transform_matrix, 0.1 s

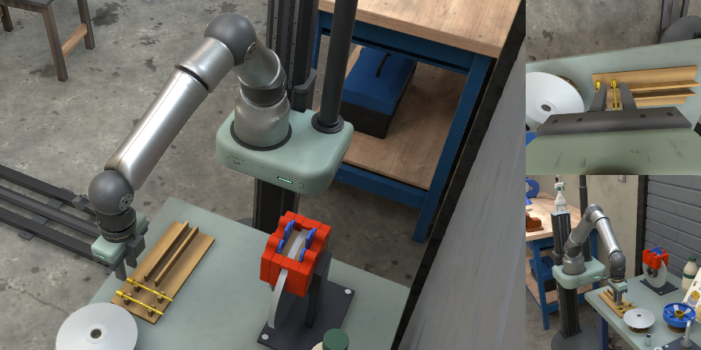R 625 -31 69, 0 0 -100, -100 4 0, 24. Camera 1188 472 1096, -64 -26 -72, -41 91 4
matrix: -0.039 -0.999 0.000 0.625 -0.999 0.039 -0.001 -0.031 0.001 0.000 -1.000 0.069; gripper: 0.024

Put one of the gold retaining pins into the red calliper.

matrix: -0.038 -0.999 0.000 0.625 -0.999 0.038 -0.001 -0.031 0.001 0.000 -1.000 0.066
